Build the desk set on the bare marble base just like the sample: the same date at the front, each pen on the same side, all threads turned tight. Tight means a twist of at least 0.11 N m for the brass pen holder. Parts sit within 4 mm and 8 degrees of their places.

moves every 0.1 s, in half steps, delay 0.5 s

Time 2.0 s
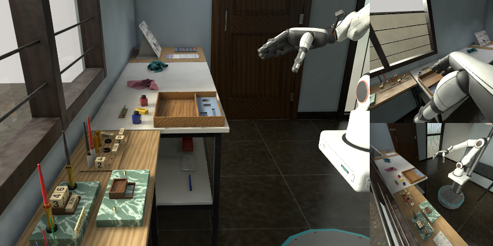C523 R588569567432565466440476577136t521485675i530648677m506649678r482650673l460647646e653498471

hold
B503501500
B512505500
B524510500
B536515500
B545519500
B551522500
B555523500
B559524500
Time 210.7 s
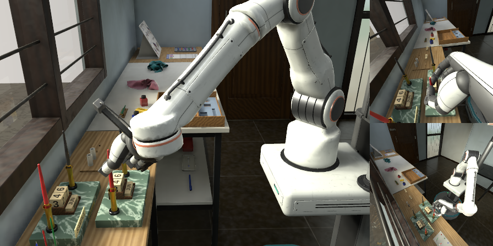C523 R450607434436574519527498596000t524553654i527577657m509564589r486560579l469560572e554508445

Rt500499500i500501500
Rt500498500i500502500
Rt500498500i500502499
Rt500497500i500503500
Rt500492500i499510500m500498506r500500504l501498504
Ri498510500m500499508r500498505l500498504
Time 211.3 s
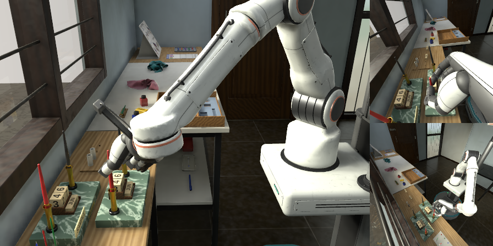C523 R450607434436575519527498596000t524552654i526577657m509564589r486560579l469560572e554508445

Rt500496500m500500508r500498510l501497508
Rm500500508l500499505
Rm500500503r500499506l500500504
Rm500500503r500500503l500500502
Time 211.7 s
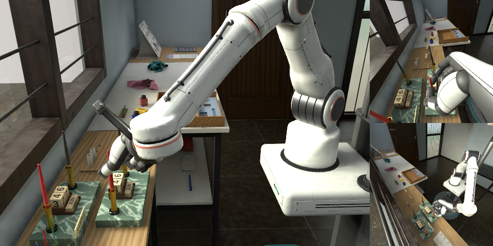C523 R450607434436575519527498596002t524549654i526581657m509564590r486560580l469560572e554509445

R504494502m500500503r500500503l501500502
R508490500m500499504l501500502
R516482499l501500502
R524472497t500497500i500502499l500499502
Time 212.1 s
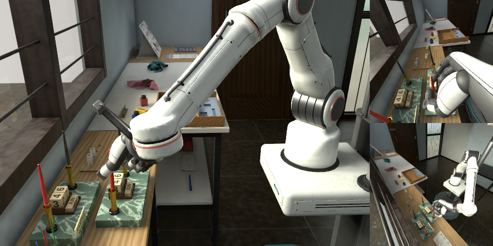C523 R450607434436575519527498596011t524544654i525590657m509563601r486558590l469557580e554509445

R530460499t499492500i499508499l500499501
R534452503t498487504i498513504
R542442512t497489506i498511506
R551432518
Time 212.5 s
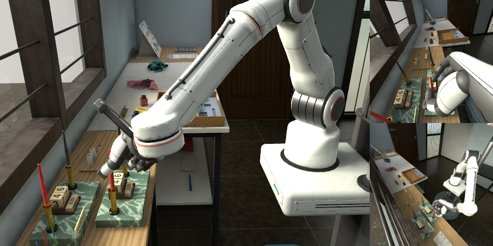C523 R451606434436575519527498596011t524544654i525590657m509562604r486557593l470557583e555508445

R551434520
R545442518t501499500
R533458513t500499500
R524472509t501500500
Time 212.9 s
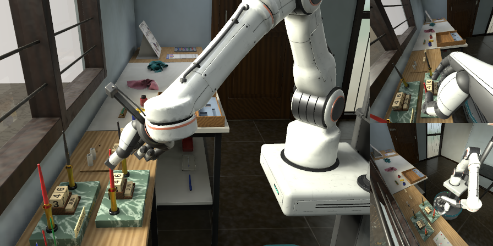C523 R458597434436575519527499596027t523533657i523601659m509562605r486557594l469556584e561504449

R514484507
R508490504
R504494502
hold
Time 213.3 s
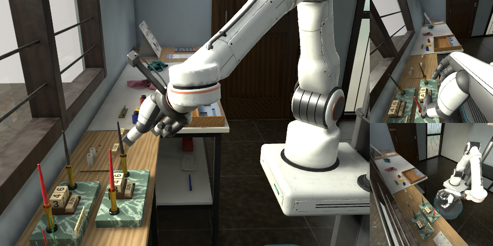C523 R468584438436575518526499596033t522529660i522604662m509562605r486557594l469556584e572497457

hold
hold
hold
hold
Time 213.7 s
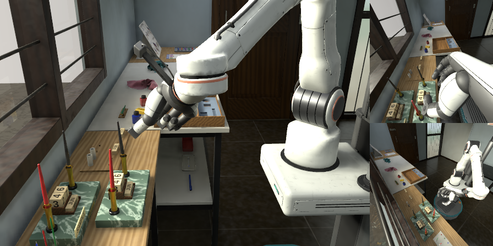C523 R471581439436575519527498596033t522529660i522604662m509562605r486557594l469556584e575496459

R500500504
hold
hold
hold
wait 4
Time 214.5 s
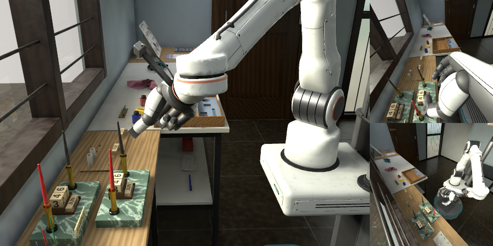C523 R470581439436575519527498596033t522529660i522604662m509562605r486557594l469556584e575496459

hold
hold
hold
hold
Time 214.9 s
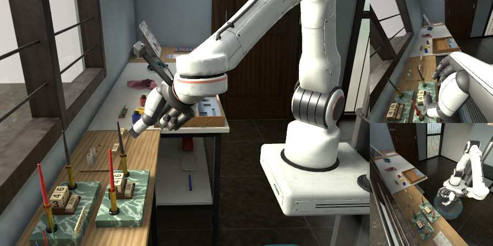C523 R471581439436575519527498596033t522529660i522604662m509562605r486557594l469556584e575496459

hold
hold
hold
hold
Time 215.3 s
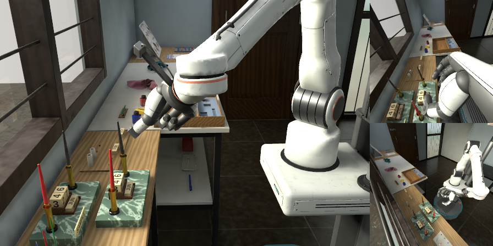C523 R471581439436575519527498596033t522529660i522604662m509562605r486557594l469556584e575496459

done
